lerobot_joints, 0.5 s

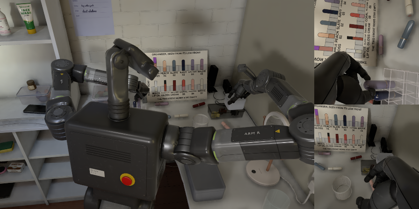R joints 32 116 -18 116 134 -43 17, 417 -348 283, 0 50 -87, 100 0 0, 20, tips 15 22 124, 15 71 125, 6 44 74, -10 40 66, -21 39 60. L joints 107 35 -104 115 45 -74 50, 543 113 123, 27 38 -88, -85 52 -3, 7, tips 15 -31 124, 15 -62 126, 6 -44 67, -10 -42 60, -22 -41 54. Torso joints 190. Base. Camera -492 -270 862, 79 21 -58, 26 -97 -1
{"right_j1.pos": 32.1, "right_j2.pos": 116.0, "right_j3.pos": -18.0, "right_j4.pos": 115.7, "right_j5.pos": 133.7, "right_j6.pos": -43.3, "right_j7.pos": 16.9, "right_grip.pos": 21, "right_thumb_x.pos": 14.7, "right_thumb_y.pos": 22.0, "right_thumb_z.pos": 124.5, "right_index_x.pos": 15.1, "right_index_y.pos": 71.1, "right_index_z.pos": 125.4, "right_middle_x.pos": 6.1, "right_middle_y.pos": 43.7, "right_middle_z.pos": 74.1, "right_ring_x.pos": -9.9, "right_ring_y.pos": 40.4, "right_ring_z.pos": 65.9, "right_little_x.pos": -21.3, "right_little_y.pos": 39.1, "right_little_z.pos": 59.5, "left_j1.pos": 106.7, "left_j2.pos": 34.7, "left_j3.pos": -103.6, "left_j4.pos": 114.8, "left_j5.pos": 44.5, "left_j6.pos": -74.1, "left_j7.pos": 50.3, "left_grip.pos": 8, "left_thumb_x.pos": 15.4, "left_thumb_y.pos": -30.6, "left_thumb_z.pos": 124.1, "left_index_x.pos": 15.3, "left_index_y.pos": -61.6, "left_index_z.pos": 125.6, "left_middle_x.pos": 6.0, "left_middle_y.pos": -44.2, "left_middle_z.pos": 67.1, "left_ring_x.pos": -9.7, "left_ring_y.pos": -41.5, "left_ring_z.pos": 60.2, "left_little_x.pos": -21.6, "left_little_y.pos": -40.7, "left_little_z.pos": 54.1, "t1.pos": 190.1, "forward.pos": 0.0, "left.pos": 0.0, "turn_left.pos": 0.0}

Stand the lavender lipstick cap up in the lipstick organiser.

{"right_j1.pos": 32.1, "right_j2.pos": 116.0, "right_j3.pos": -17.9, "right_j4.pos": 115.6, "right_j5.pos": 133.7, "right_j6.pos": -43.2, "right_j7.pos": 16.9, "right_grip.pos": 21, "right_thumb_x.pos": 14.8, "right_thumb_y.pos": 21.8, "right_thumb_z.pos": 124.5, "right_index_x.pos": 14.9, "right_index_y.pos": 71.3, "right_index_z.pos": 125.4, "right_middle_x.pos": 6.0, "right_middle_y.pos": 43.7, "right_middle_z.pos": 74.2, "right_ring_x.pos": -9.9, "right_ring_y.pos": 40.5, "right_ring_z.pos": 65.9, "right_little_x.pos": -21.1, "right_little_y.pos": 39.1, "right_little_z.pos": 59.6, "left_j1.pos": 103.5, "left_j2.pos": 34.4, "left_j3.pos": -104.8, "left_j4.pos": 114.3, "left_j5.pos": 40.5, "left_j6.pos": -73.2, "left_j7.pos": 51.9, "left_grip.pos": 9, "left_thumb_x.pos": 15.3, "left_thumb_y.pos": -29.2, "left_thumb_z.pos": 124.1, "left_index_x.pos": 14.7, "left_index_y.pos": -62.7, "left_index_z.pos": 125.6, "left_middle_x.pos": 5.8, "left_middle_y.pos": -44.2, "left_middle_z.pos": 67.2, "left_ring_x.pos": -9.7, "left_ring_y.pos": -41.6, "left_ring_z.pos": 60.4, "left_little_x.pos": -21.6, "left_little_y.pos": -40.7, "left_little_z.pos": 54.1, "t1.pos": 190.1, "forward.pos": 0.0, "left.pos": 0.3, "turn_left.pos": 0.0}
